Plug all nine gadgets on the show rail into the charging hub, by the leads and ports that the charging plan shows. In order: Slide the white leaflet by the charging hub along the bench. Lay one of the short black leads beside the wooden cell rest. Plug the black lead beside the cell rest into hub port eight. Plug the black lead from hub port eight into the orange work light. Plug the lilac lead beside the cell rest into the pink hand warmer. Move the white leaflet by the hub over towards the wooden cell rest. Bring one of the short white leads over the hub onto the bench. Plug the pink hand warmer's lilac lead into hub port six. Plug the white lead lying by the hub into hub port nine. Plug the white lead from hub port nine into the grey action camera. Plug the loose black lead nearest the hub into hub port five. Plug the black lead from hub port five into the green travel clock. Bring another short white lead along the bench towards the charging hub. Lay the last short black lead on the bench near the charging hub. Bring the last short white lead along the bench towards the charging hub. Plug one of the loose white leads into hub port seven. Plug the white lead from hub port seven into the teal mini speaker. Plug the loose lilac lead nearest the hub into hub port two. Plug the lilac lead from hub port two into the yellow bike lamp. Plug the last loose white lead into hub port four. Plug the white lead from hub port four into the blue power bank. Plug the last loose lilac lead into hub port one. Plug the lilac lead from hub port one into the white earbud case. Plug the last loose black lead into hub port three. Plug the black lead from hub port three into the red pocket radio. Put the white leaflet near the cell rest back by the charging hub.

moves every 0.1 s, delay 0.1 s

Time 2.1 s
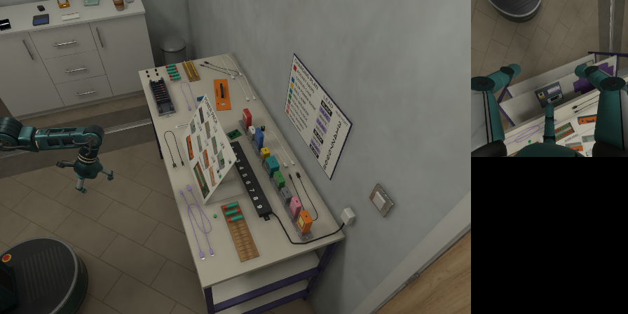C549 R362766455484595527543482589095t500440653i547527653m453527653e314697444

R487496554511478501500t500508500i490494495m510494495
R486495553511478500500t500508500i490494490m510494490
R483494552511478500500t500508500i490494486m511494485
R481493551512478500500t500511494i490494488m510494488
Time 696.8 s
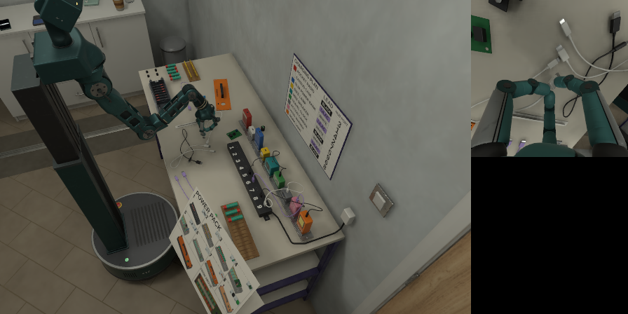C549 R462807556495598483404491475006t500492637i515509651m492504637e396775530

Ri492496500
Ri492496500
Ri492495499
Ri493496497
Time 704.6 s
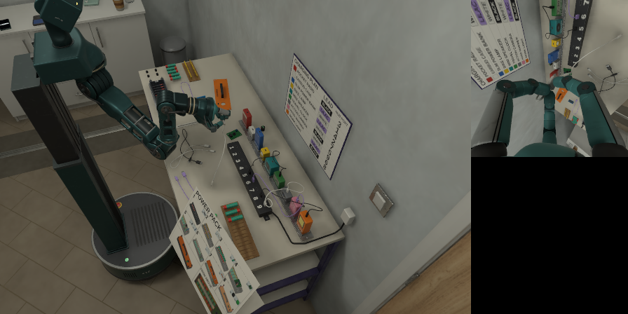C549 R489722488550577540413543525005t500492636i514508653m492505637e428749479

R534541496501509507500
R534541494500509507500
R533541492500510506500
R532542490499511506500
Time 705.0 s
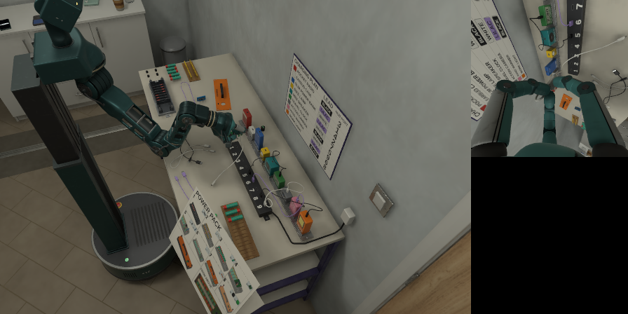C549 R502740487545582536412532536005t500492636i514508653m492505637e427753487

R531542488498511506500
R529543487497511506500
R526543486497511506500
R522543486497510505500
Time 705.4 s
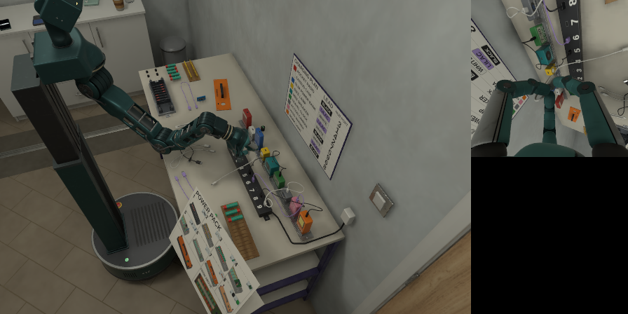C549 R515759482541587528416524548005t500492636i514508653m492505637e428754491

R518539486497509504500
R511525492498506503500
hold
R501499499499501499500
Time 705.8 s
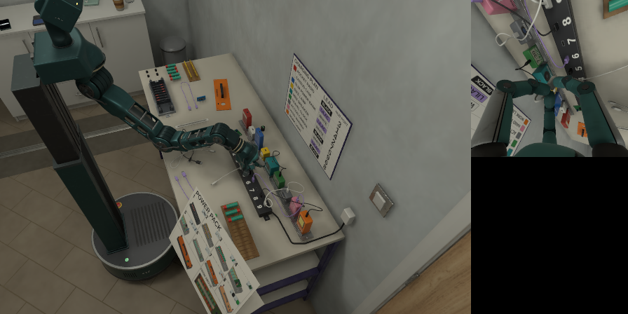C549 R522775477537591521420519557005t500492636i514508653m492505637e429753493

hold
hold
hold
hold
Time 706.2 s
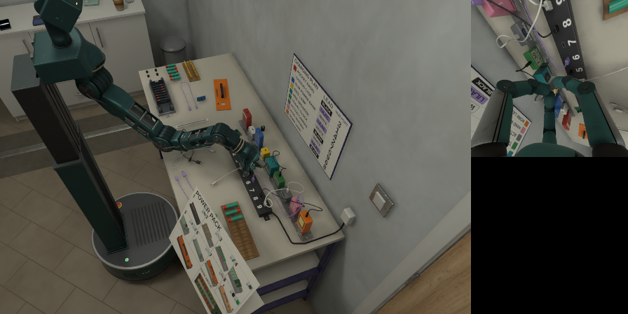C549 R522775476538590520421520557005t500492636i514508653m492505637e429753493

R500499500
R501498500
hold
hold
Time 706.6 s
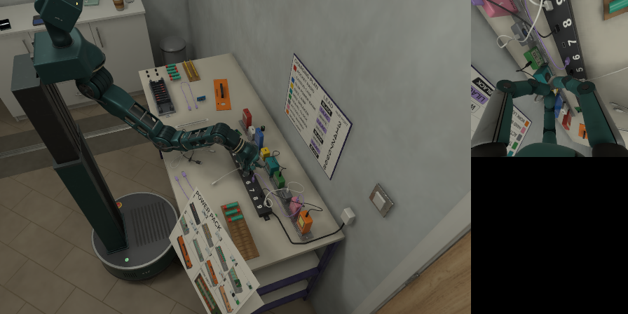C549 R522774476538590520421520557005t500492636i514508653m492505637e429753493

hold
hold
R503516495499503502500
R507530491498505504500
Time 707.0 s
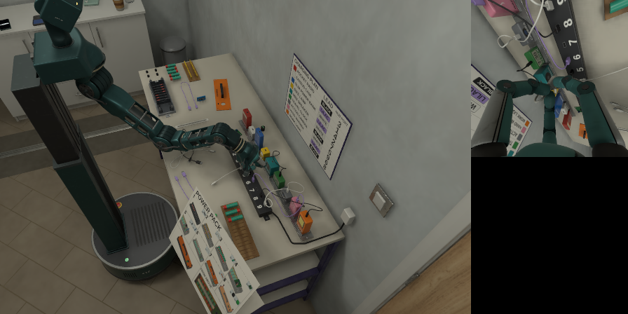C549 R523774476538590520421520557005t500492636i514508653m492505637e429753493

R507535491497506505500
R506531492497505504500
R503528494497504503500
R501523496497503502500
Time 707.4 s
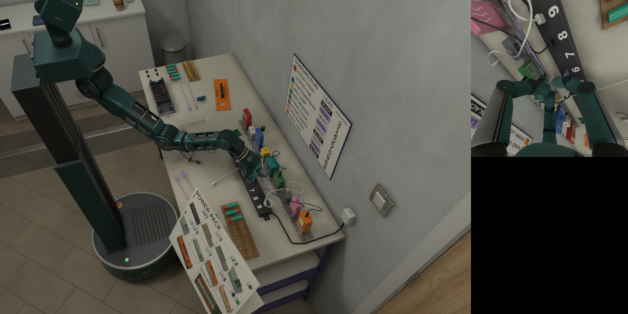C549 R525787472533593515424517562005t500492636i514508653m492505637e431752493

R499519498498502502500
R499516499499502502500
R499512499
R499508500499501501500
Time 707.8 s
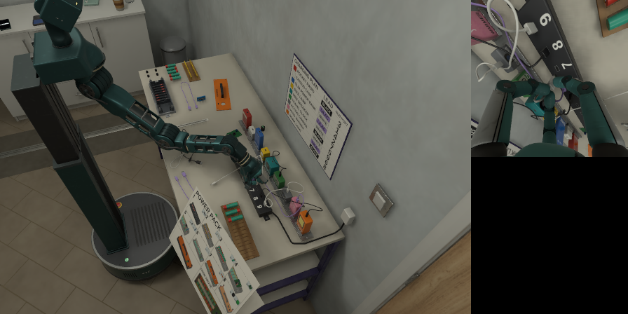C549 R525796471530595511425516565005t500492636i514508653m492505637e431751494

hold
R500501500
hold
hold
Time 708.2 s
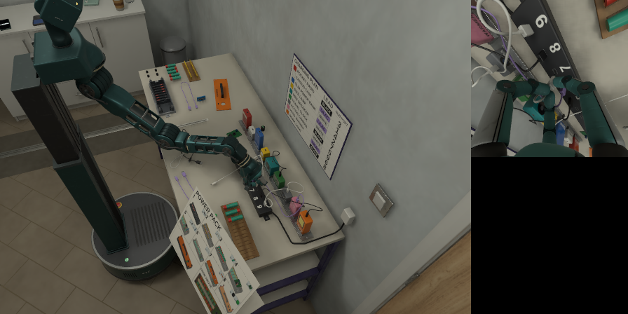C549 R525798471530595510426516565005t500492636i514508653m492505637e431751494

hold
hold
hold
hold
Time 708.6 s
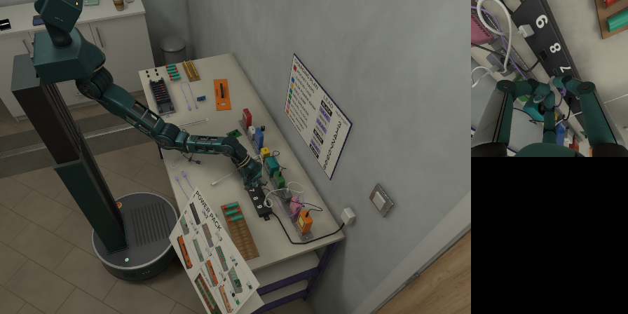C549 R525798471530595510426516565005t500492636i514508653m492505637e431751494

hold
hold
hold
hold
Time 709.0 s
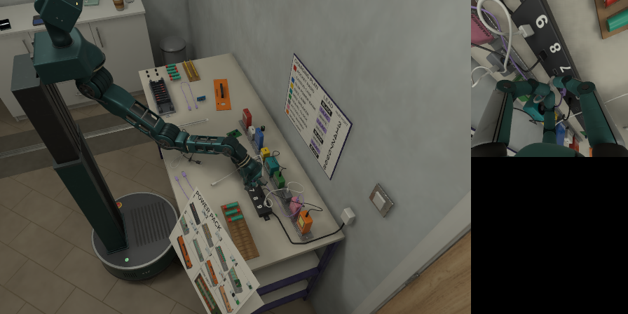C549 R525798471530595510426516565005t500492636i514508653m492505637e431751494

hold
hold
hold
hold
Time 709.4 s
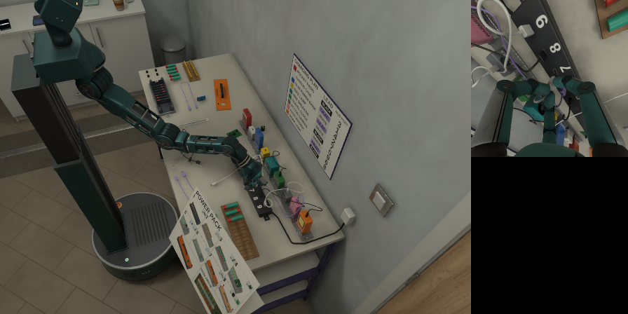C549 R525798471530595510426516565005t500492636i514508653m492505637e431751494

hold
hold
hold
hold
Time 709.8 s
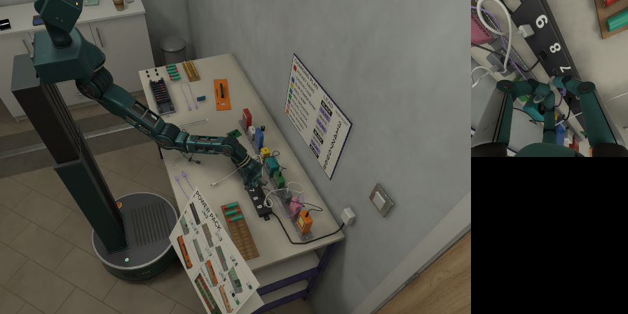C549 R525798471530595510426516565005t500492636i514508653m492505637e431751494

hold
hold
hold
hold
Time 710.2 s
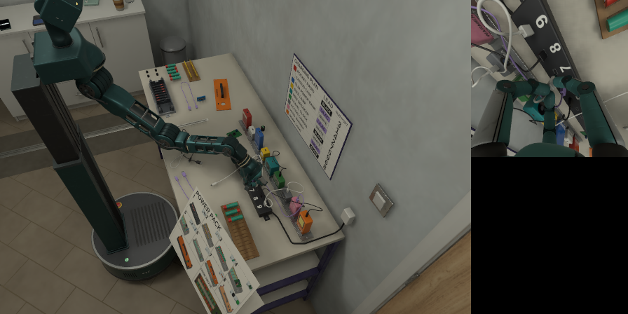C549 R525798471530595510426516565005t500492636i514508653m492505637e431751494

hold
hold
hold
hold
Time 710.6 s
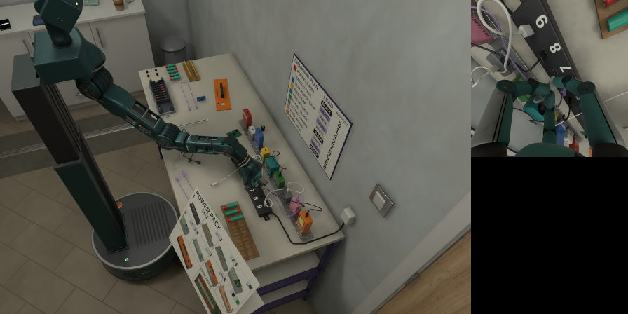C549 R525798471530595510426516565005t500492636i514508653m492505637e431751494

hold
hold
hold
hold
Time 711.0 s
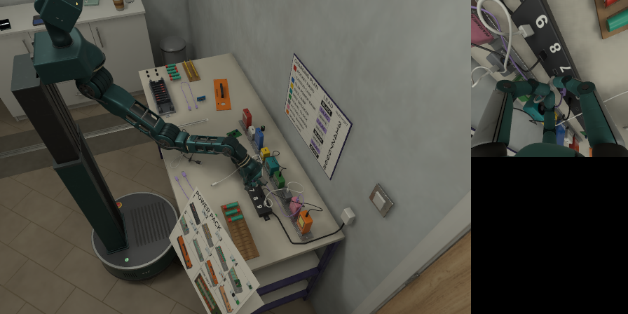C549 R525798471530595510426516565005t500492636i514508653m492505637e431751494

hold
hold
hold
hold
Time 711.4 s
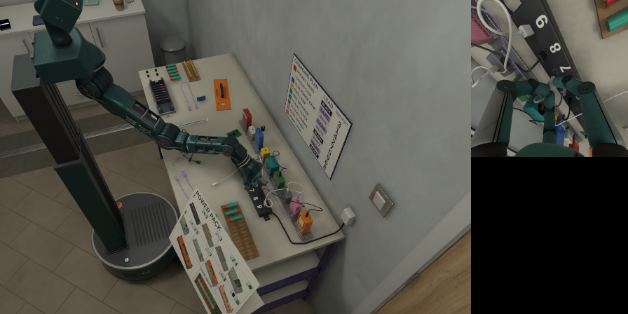C549 R525798471530595510426516565005t500492636i514508653m492505637e431751494

hold
hold
hold
hold
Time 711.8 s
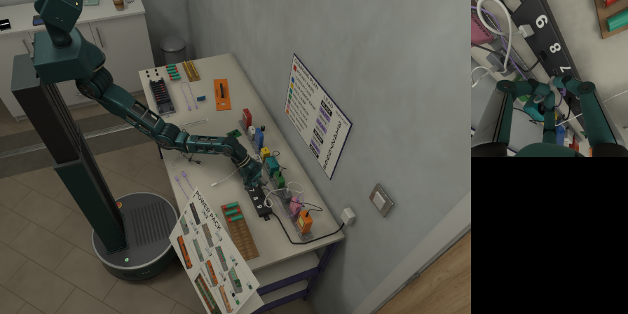C549 R525798471530595510426516565005t500492636i514508653m492505637e431751494

hold
hold
hold
hold
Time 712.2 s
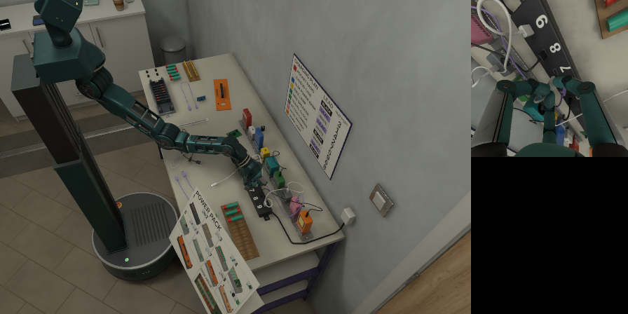C549 R525798471530595510426516565005t500492636i514508653m492505637e431751494

R500503500500500497500
R500505500500500494500
R500507500501501492500
R500506500501501493500
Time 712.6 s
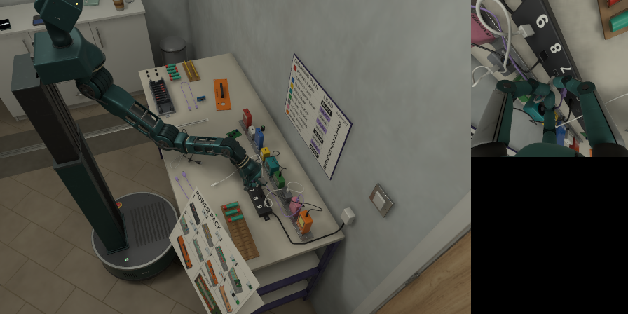C549 R525799471533594510426519565005t500492636i514508653m492505637e429754495

R499506500500500495500
R500505501
R500505501
R500505501
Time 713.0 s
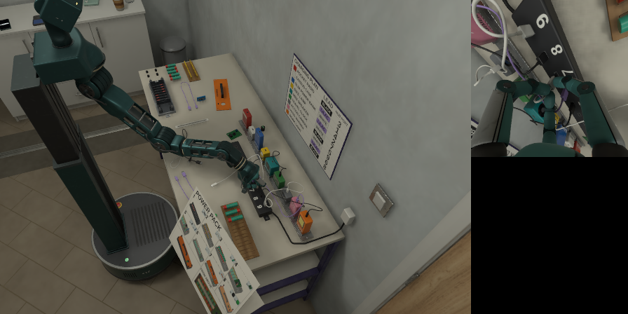C549 R525801471540591510428524565005t500492636i514508653m492505637e426757495

R500506500
R500508500
R499510500
R499513500
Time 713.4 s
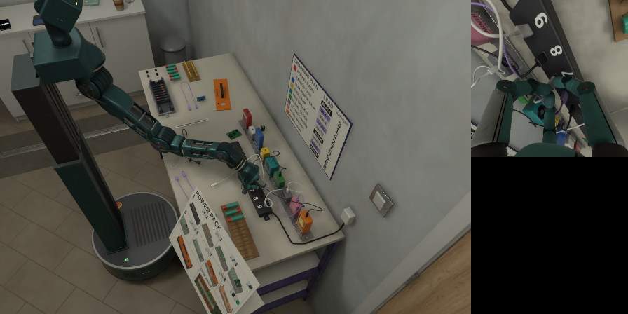C549 R526803471541591510429525565005t500492636i514508652m492505637e426757495

R499516500i497498500
R499517500i496498500
Ri494497500
Ri494496499
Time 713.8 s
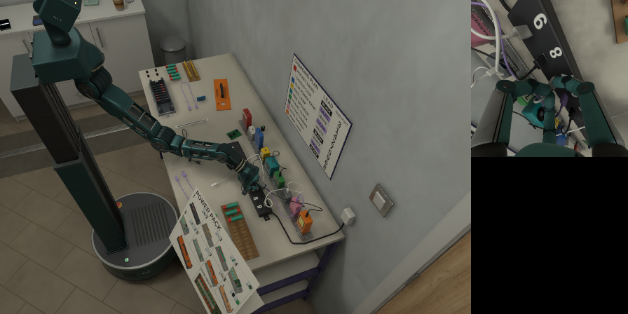C549 R525805471541591510429525565005t500492636i513508653m492505636e426757495

Ri493496498
Ri493496496
hold
R499507501
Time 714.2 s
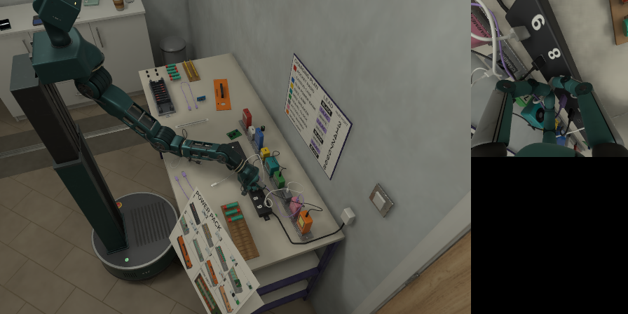C549 R525805471541591510429526565005t500492636i513507653m492505636e426757495

R499503501
R500500501
R500498501i499500499
R500497501
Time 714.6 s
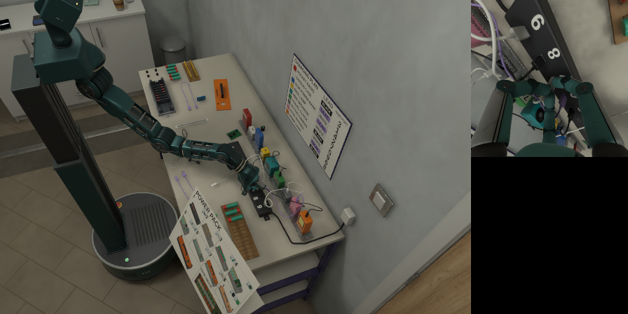C549 R525805471540591510428524565005t500492636i513507653m492505636e426757495

R500496501i499499498
Ri497499498
Ri497498498
Ri496498498
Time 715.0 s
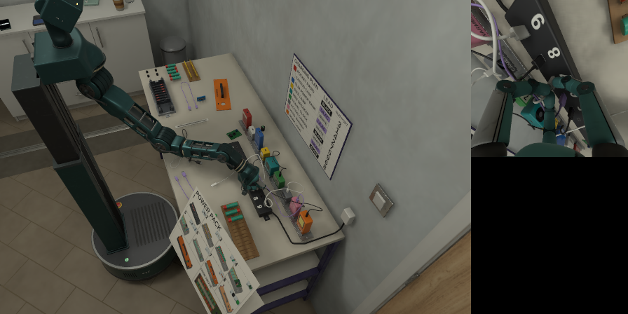C549 R525805471540591510428524565005t500492636i513507652m492505637e426757495

hold
Rt500499500i495497489m500500499
R500498500t500493500i500500480m495503500
R500499500t500488500i505503479m491505499
Rt500488500m491505499
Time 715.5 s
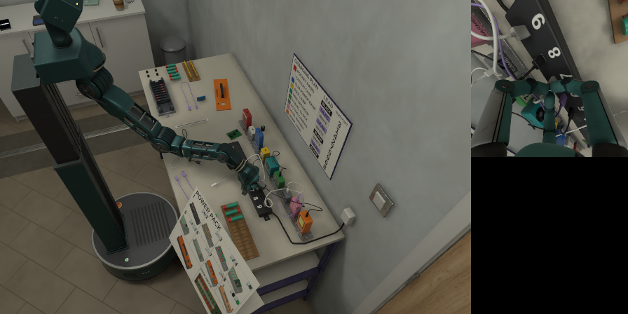C549 R525804471540591510428525565006t500488637i509505638m490506637e426757495

Rt500495500i505503501m495503500
R499501500t500501500i501501506m497502500
R498499500
R496494500m499500501
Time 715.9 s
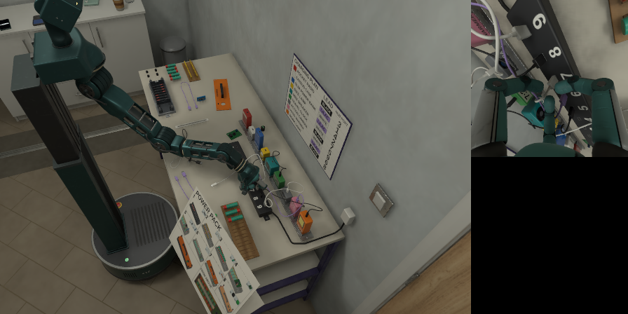C549 R525804471540591510428525565021t500481637i516509635m484509636e426757495

R494489499t500501500
R492481498m501500501
R489475497m502499500
R487471497
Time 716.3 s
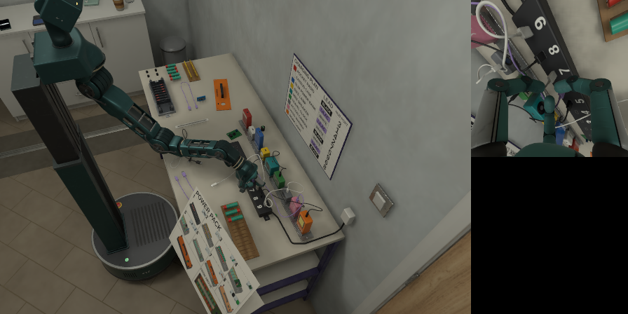C549 R523798470540591510428525565019t500483637i515509636m483510637e424759495

R486471497
R491481498
hold
hold
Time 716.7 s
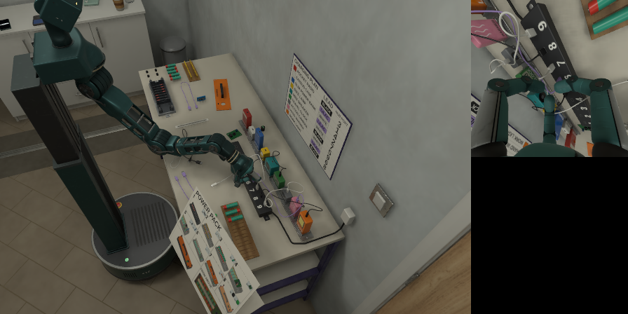C549 R518788469540591510428525565018t500483637i515509636m485509636e422760495

R501500500
R499500501500500501500
R493504503499499504500t500502499i497499499m503498499
R485509507497498508500t500501500i499499500m501499500
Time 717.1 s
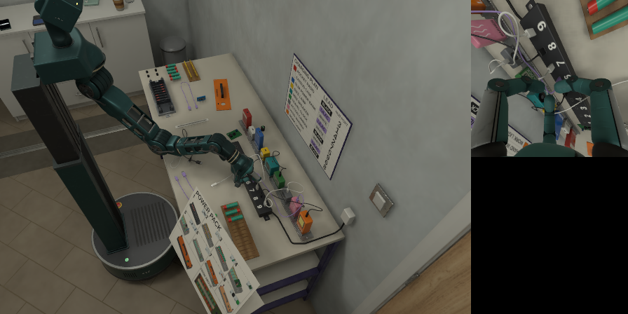C549 R518789470539591510428524565018t500483636i515509636m485509636e422760494

R475516512495497512500t500502499i498499499m502499499
R468520515494496515500t500500501i500500501m499500501
R464521517493495517500
R462520516493495518500
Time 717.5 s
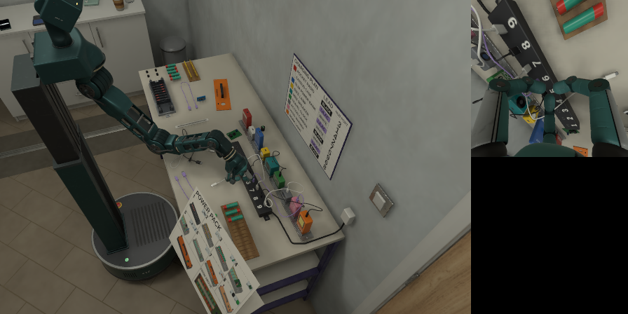C549 R506796474522597505422515560015t500484636i514508636m486508636e420763498

R462520517493495518500
R463518516494495517500
R467516514495495515500
R472513511496496513500
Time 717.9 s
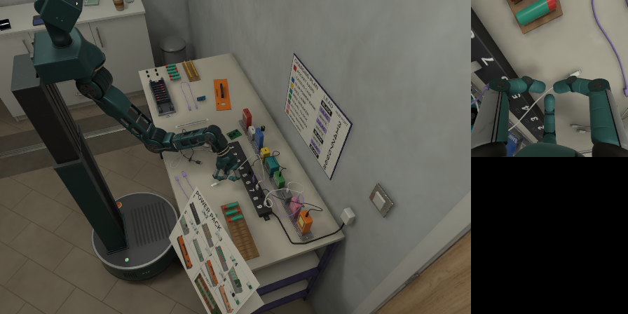C549 R490804481498600496416500554016t500484637i514508637m486508637e415767503

R480509508497497509500
R486506506498498506500
R492503503499499504500
R496501501
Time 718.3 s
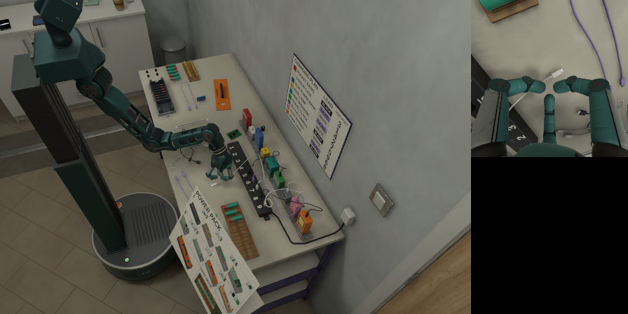C549 R482807484486599491414493550016t500484637i514508637m486508637e412770506

R499500501500500501500
hold
R500500500
hold
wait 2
